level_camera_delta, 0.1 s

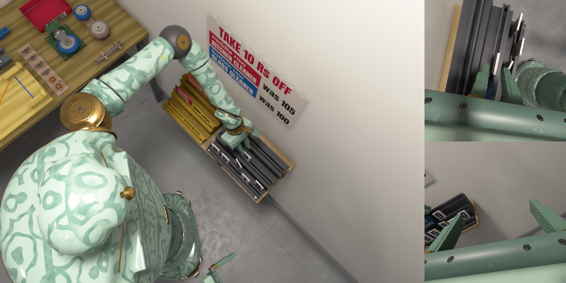R 95 1152 -70, 80 29 52, 49 18 -85, 110. L 123 1219 358, 32 89 -33, -72 1 -70, 21. Base. Camera 1373, 0 95 30, 100 0 0

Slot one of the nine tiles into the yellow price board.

R500500500 L510507490500500500500 B500500500
